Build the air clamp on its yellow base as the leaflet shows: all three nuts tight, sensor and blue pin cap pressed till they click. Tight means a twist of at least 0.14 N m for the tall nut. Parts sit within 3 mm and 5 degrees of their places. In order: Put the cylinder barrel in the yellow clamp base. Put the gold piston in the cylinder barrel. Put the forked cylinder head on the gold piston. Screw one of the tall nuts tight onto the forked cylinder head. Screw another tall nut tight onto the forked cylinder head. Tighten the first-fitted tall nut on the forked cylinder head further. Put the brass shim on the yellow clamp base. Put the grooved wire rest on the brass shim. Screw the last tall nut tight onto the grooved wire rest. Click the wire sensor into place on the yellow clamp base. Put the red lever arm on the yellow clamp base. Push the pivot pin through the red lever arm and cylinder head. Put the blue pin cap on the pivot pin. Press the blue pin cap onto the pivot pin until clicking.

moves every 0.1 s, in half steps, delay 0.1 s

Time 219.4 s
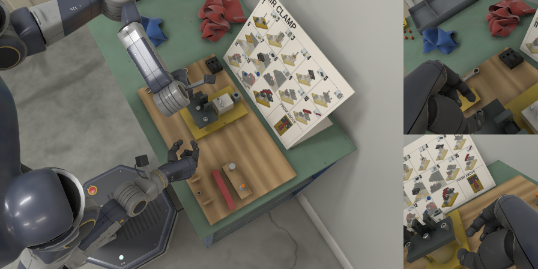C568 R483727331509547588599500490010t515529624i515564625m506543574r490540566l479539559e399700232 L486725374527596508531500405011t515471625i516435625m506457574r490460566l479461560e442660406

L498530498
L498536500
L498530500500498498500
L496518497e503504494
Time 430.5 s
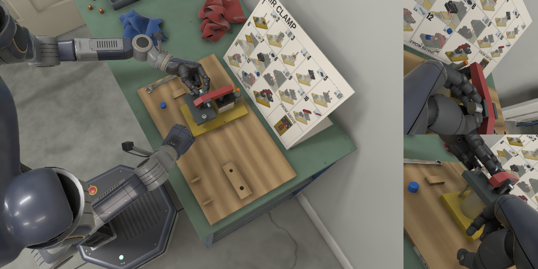C568 R476745342505596527549474583011t516529624i515566625m506544574r490540566l479539560e403713258 L494729377542509410413475457011t514467624i523442625m506440625r490457556l478458551e373709401

hold
hold
Rt499495501i500505501m500500504
Rt499483503i501518503m499503521
Rt499470501i504530501m498524542
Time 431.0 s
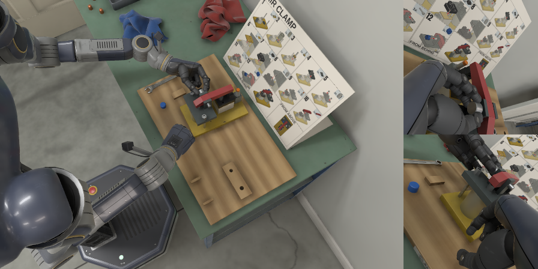C568 R476745342505596527549474583015t515526625i515569626m506543576r490540566l479539560e403713258 L494729377542509410413475457011t515467624i523442625m506440625r490457556l478458551e373709400

Rt500466498i508532498m499549546
Rt501474496i506523496m501558529
Ri505511497m502538509
Rm502520500
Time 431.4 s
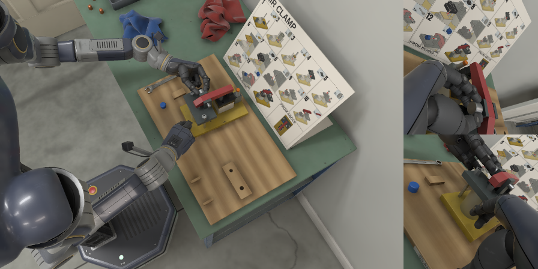C568 R476745342505596527549474583093t515491624i522604625m505594626r490540566l479539560e403713258 L494729377542509410413475457011t515467624i523442625m506440625r490457556l478458551e373709400

hold
hold
hold
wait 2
R495482505t500511502i500490502m500495500
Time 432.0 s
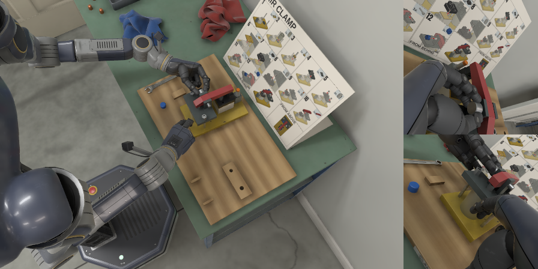C568 R476745342505596527549474583096t515488623i524605624m507606625r490540566l479539560e403713258 L494729377542509410413475457011t515467624i523442625m506440625r490457556l478458551e373709400

R492462513500502500500t500517502i500483502m500488500
R486442526498506502500i500485501
R479430540496508503500t499510500i500489500m500488500
R475432553491516505500t499509500i500491500m500488500
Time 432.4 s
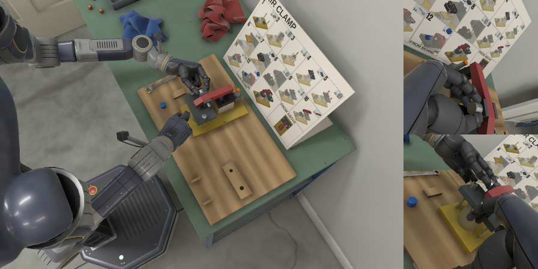C568 R474736347505597525551476582074t516504625i524589626m507595625r490540566l479539560e405714259 L494729377542509410413475457011t515467624i523442625m506440625r490457556l478458551e373709400

R469446565487524506500t500510500i500489500m500488500
R469466567485530506500t500510500i500489500m500488500
R471484567485532506500t500509500i500489500m500488500e676500575
R469500571485534508500t500509500i500494500m500488500e644478605
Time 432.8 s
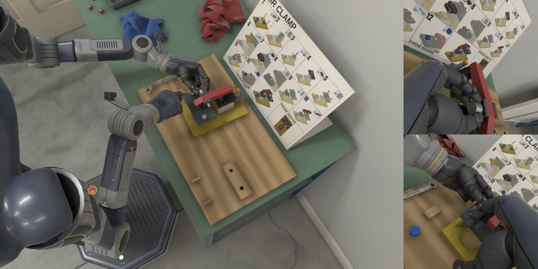C568 R468726360505599514567486573049t515514625i524577626m507580626r490540566l479539560e434720265 L494729377542509410413475457011t515467624i523442625m506440625r490457556l478458551e373709400

R464512576485536510500t500508500i500495500m500495500
R471534565487532508500t500503500m500496500
R478558546491524505500t500502499i500497499m500497499
R487562524494516503500i500499500m500498500
